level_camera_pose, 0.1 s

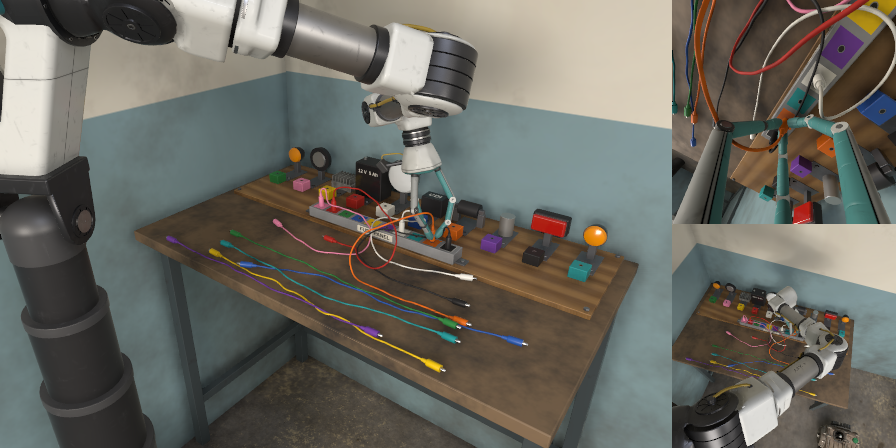R 208 549 1017, 19 96 -22, 60 6 80, 6, tips 0 -9 197, 8 7 197, -9 3 198. Base. Camera 608, -1 46 89, 100 1 0
R552637504519596478560506580006t500500500i500500500m500500500 B500500500

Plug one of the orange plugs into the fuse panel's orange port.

R552639504519596478560507580026t500522491i473483486m529486485
